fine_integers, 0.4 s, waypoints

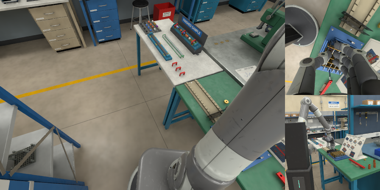R 322 -303 120, 8 -9 -99, 76 -64 12, 2, tips 0 -14 175, 30 13 178, 0 12 178, -30 12 178. Base. Camera 12 163 815, 58 5 -81, 9 -100 0
32196,-30329,12044,27446,12647,562,239,0,-1389,17521,3034,1265,17831,0,1180,17752,-3034,1245,17784,0,0,0

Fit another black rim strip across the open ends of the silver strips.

39158,-28338,12017,21529,21404,1467,307,0,-1477,17568,3034,1286,17829,0,1259,17850,-3034,1254,17810,-14,-1,0
